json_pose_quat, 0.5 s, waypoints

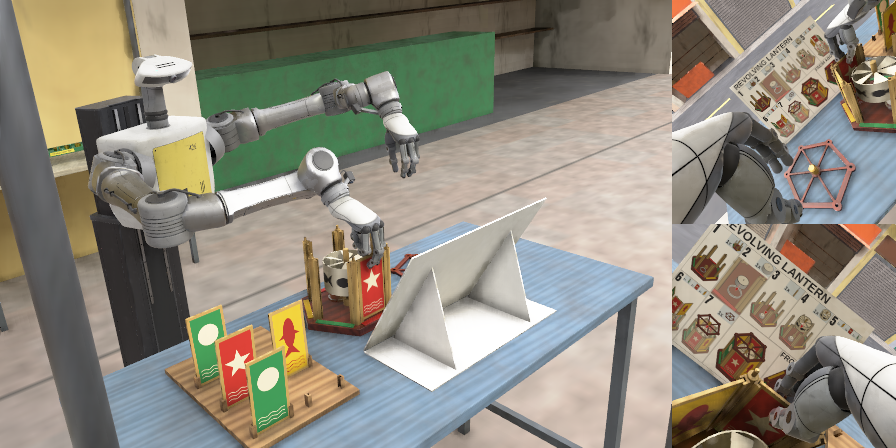R 802 -196 160, 9 -1 -100, 95 -31 9, 2, tips 17 39 134, 25 58 136, 6 56 136, -11 41 66. L 725 179 252, 0 0 -100, -82 57 0, 40, tips 14 -23 134, 26 -78 135, 7 -79 135, -11 -43 71. Base. Camera 1340 -1319 728, -45 82 -36, 89 46 -7
{"right": {"position": [0.802, -0.196, 0.160], "rotation": [0.032, 0.808, 0.587, 0.035], "gripper": 0.002, "thumb": [0.017, 0.039, 0.134], "index": [0.025, 0.058, 0.136], "middle": [0.006, 0.056, 0.136], "ring": [-0.011, 0.041, 0.066]}, "left": {"position": [0.725, 0.179, 0.252], "rotation": [0.000, 0.464, -0.886, 0.001], "gripper": 0.040, "thumb": [0.014, -0.023, 0.134], "index": [0.026, -0.078, 0.135], "middle": [0.007, -0.079, 0.135], "ring": [-0.011, -0.043, 0.071]}, "base": [0.000, 0.000, 0.000]}

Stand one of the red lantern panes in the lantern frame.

{"right": {"position": [0.802, -0.197, 0.179], "gripper": 0.020, "thumb": [0.015, 0.029, 0.134], "index": [0.025, 0.068, 0.136], "middle": [0.007, 0.068, 0.135], "ring": [-0.011, 0.042, 0.069]}, "left": {"thumb": [0.014, -0.022, 0.134], "index": [0.026, -0.079, 0.135]}}
